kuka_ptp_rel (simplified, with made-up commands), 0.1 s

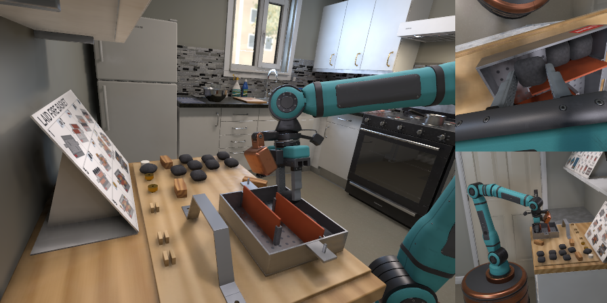R joints 19 -18 120 14 87 -34, 433 -73 72, -7 28 -96, -20 94 29, 47. Camera 716 420 355, -22 -92 -32, -98 20 7

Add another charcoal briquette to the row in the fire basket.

PTP_REL {A1 -0.07, A2 -0.09, A3 0.35, A4 0.02, A5 -0.27, A6 0.00}
GRIP(45.4)
